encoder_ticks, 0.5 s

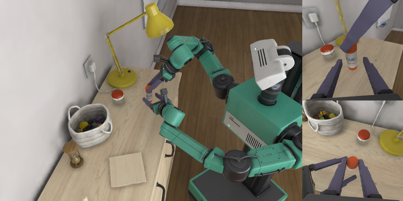R joints 73 112 -32 125 -91 95 49, 347 -391 944, 53 -37 -77, -57 -82 0, 29. L joints 86 -13 -89 62 -52 28 -46, 350 -379 891, -8 -93 -35, -100 9 0, 54. Torso joints 530. Camera 769 367 1717, -35 -62 -70, -85 53 -4
2876,3320,1686,3469,1008,3130,2609,29,3021,1903,1040,2757,1454,2367,1520,54,530

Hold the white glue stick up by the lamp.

2876,3320,1687,3470,1008,3130,2609,20,3017,1857,1043,2702,1461,2374,1505,22,530
